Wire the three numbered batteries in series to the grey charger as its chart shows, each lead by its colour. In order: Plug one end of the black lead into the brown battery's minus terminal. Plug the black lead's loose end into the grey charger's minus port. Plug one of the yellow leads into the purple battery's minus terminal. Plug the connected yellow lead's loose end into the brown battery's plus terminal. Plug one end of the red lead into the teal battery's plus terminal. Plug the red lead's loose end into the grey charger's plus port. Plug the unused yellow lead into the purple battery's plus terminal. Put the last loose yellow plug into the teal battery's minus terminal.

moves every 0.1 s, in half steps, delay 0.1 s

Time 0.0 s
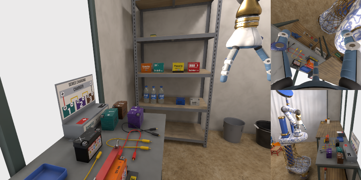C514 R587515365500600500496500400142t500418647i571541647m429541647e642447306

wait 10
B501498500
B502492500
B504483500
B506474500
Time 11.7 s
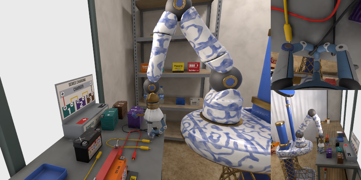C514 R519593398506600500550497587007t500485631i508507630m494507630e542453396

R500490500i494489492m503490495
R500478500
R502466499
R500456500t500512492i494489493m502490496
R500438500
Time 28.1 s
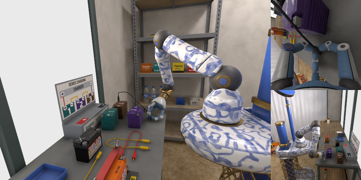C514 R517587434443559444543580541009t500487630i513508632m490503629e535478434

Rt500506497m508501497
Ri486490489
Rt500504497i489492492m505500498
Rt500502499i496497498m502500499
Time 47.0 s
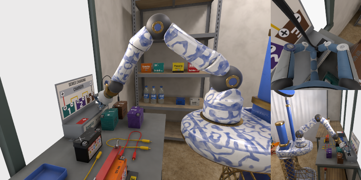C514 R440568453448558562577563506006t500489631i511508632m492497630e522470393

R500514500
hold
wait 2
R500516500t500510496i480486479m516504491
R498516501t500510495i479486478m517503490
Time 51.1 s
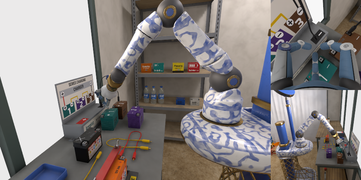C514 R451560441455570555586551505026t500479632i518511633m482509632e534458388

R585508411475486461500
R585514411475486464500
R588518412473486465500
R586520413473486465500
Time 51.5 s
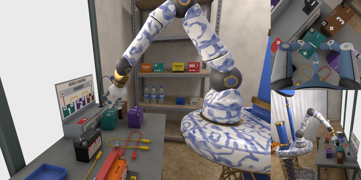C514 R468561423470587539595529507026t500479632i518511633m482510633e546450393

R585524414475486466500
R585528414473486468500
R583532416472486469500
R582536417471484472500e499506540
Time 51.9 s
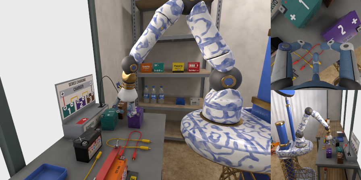C514 R486566405488597521599509514026t500479632i518511633m482511633e551447395

R575542425473486473500e489518559
R564542436475488476500e480526566
R549538452479490481500e474530560
R533534465484492487500e474530553
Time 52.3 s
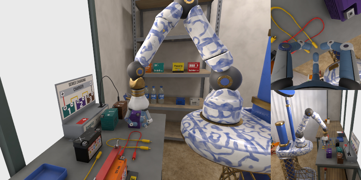C514 R502574388505600503597495524026t500479632i518511633m482511633e550450404

R522530479491496492500e477526535
R513526487e483518520
R508514494
hold
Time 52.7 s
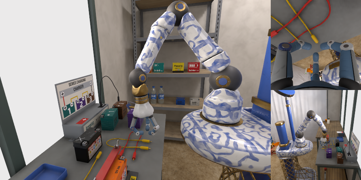C514 R508581383511599497596490528026t500479632i518511633m482511633e545455412

R500500500
hold
R497502500
R494508499498500501500
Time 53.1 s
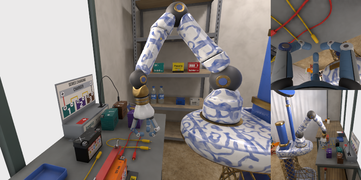C514 R508581383511599496596491528026t500479632i518511633m482511633e545455412

R490518500
R487530500497500500500
R487534500497500500500
R492534499
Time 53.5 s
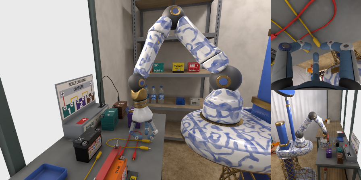C514 R506586383511599495596491528026t500479632i518511633m482511633e541458413

R496528498
R500520497
R502514499
R502510499
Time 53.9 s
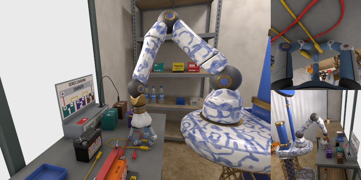C514 R505591382511599494596491528026t500479632i518511633m482511633e536462413

R500508500
Rt500500501
hold
R503504500500502500500t500499502
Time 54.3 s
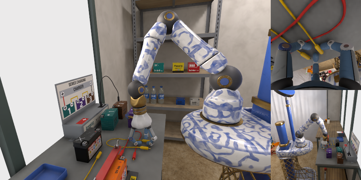C514 R505592382510599494596492528026t500479631i518511633m482511633e536463413

Ri501499500
hold
Rt500502501i498498500m502499500
R501502502t500504501i496497500m504498500
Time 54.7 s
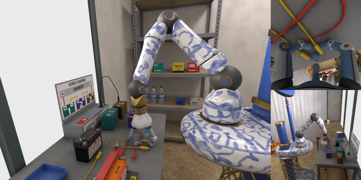C514 R505592382509599494596492527026t500479632i519511633m482510633e536462413

hold
Rt500504501i495498500m504498500
R503502500t500504500i495498500m504497500
Ri498499500m504497500
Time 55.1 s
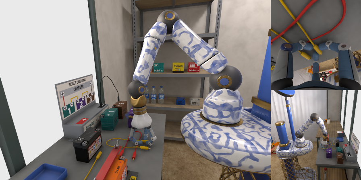C514 R505592382510599494596492527018t500483632i514508633m485508633e536462413

R503500500t500504500i500500499m500500499
Rt500504498i493496496m506497496
Rt500508495i487493491m512494492
Rt500510492i483490487m516492488
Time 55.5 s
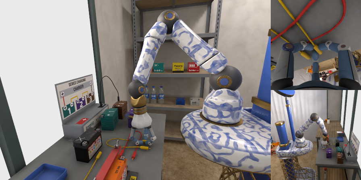C514 R505592382510599494596492527013t500485632i513508633m487506632e536462413

R500502500t500510493m515494489
Ri484490489m513497491
Rt500508496
R500500500
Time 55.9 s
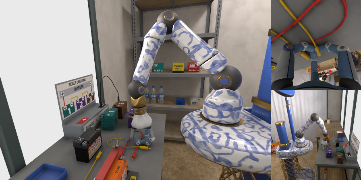C514 R505592382510599494596492527007t500489630i509511631m491498628e536463413

R500502500i487487489m513500493
Rt500508496i487486489
R500502500
hold
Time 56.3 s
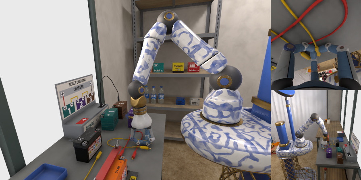C514 R505592382510599494596492527006t500489630i508511632m491498629e536463413

Rt500509495i486486488m514500492
hold
hold
hold
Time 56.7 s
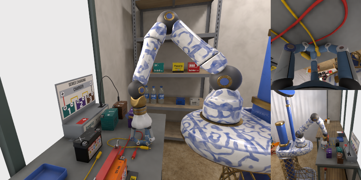C514 R505592382510599494596492527006t500490631i508511632m491498630e536463413

hold
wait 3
R500492500
R503482500
R503472500
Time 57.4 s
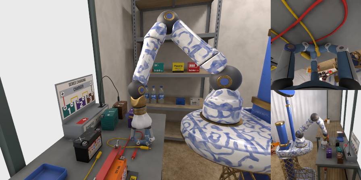C514 R505592382510599494596492527006t500490631i508511632m491498630e536462413

R503462500
R504446502
R507432502e550468510
R510414502e566468523
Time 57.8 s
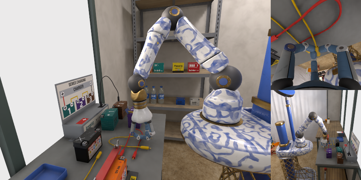C514 R506584382510599494596492527006t500490631i508511633m491498630e542458413

R509402505497498500500e575472534
R511394507494492505500e588478544
R511396507489484512500e597490560
R510410510479470525500e609518597
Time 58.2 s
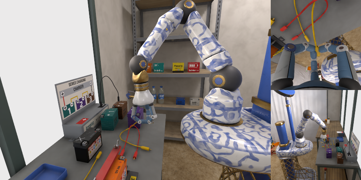C514 R507564383508599493595494529006t500490631i508511633m491498630e558451419

R509422514472458539500e619546622
R502434524471452550500
R494446534472448557500
R486466546476448562500
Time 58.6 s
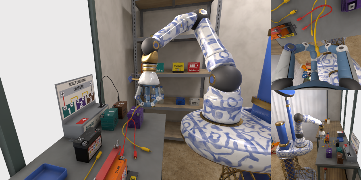C514 R509547385487596477582523552006t500490631i508512633m491498630e582458440

R478488552480450566500
R475506554485454570500
R472518554489458571500e584670563
R472524554494462575500e576678538
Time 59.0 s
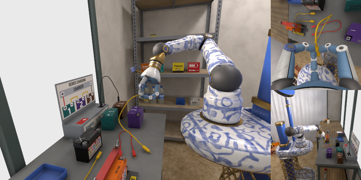C514 R505542394461581457546558568006t500490631i508512633m491498630e602487461

R472528554498468577500
R474536550502474571500
R478544542503482560500
R485546526503490541500e521622472
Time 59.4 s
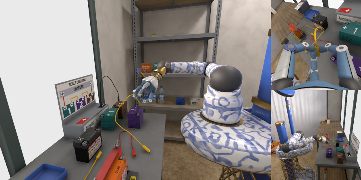C514 R498548407436549441487569571006t500490631i508512633m491498630e616527466

R493544511504494523500e516556482
R497538503503498510500e509512492
R500528500e507496499
R500514500500500500500e504492502
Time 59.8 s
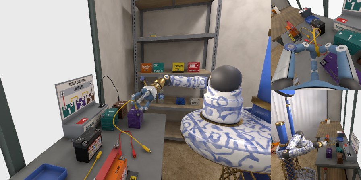C514 R496557410430536438469563571006t500490631i508512633m491498630e619544461

hold
R500500500
hold
hold
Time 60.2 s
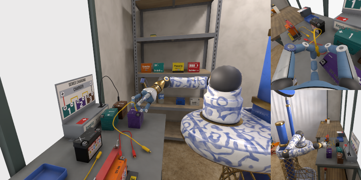C514 R496559410430536438469563571006t500490631i508512633m491498630e620544462

R501500504
R502502509t500509494i486484487m514499491
R503502510e507494499
R503504510e506490501
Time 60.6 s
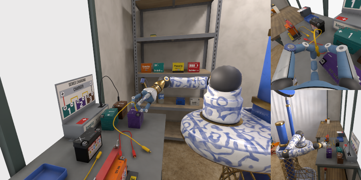C514 R496559411430536438469563571006t500490631i508511633m491498630e620544461

R503504510e506492501
R503502510e504498499
R503502510e504496499
R502504509e504498499
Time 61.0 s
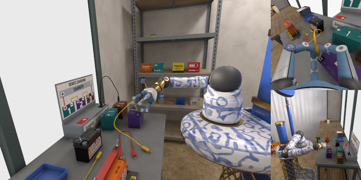C514 R497560413430536438470563571006t500490631i507511633m491497630e621543461

R500508503
R497510500
R499510498
R499510498
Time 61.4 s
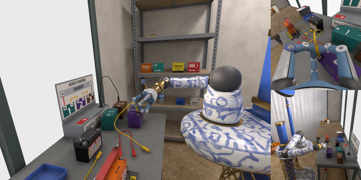C514 R497561414430536438470563571006t500490631i507511633m491497630e621543461

R497510497
R497510497
R499510498
R500510497
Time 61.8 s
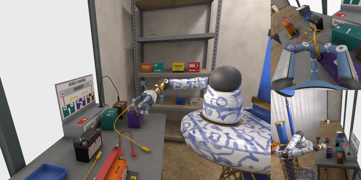C514 R496564414430536438469563571006t500490631i508511633m491497630e621544461

R500498500
hold
hold
hold
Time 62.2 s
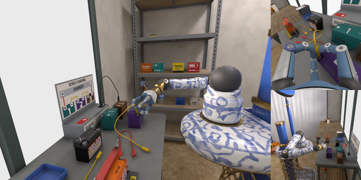C514 R496564414430536438470563571006t500489631i508511633m491497630e621544461

hold
hold
hold
hold
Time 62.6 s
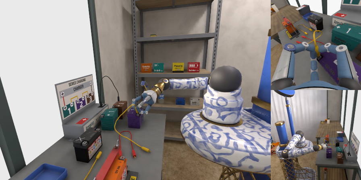C514 R496564414430536438470563571006t500489631i508511633m491497630e621544461

R500502500
R500504500
R500506497
R499506498
R500498500
R501498502
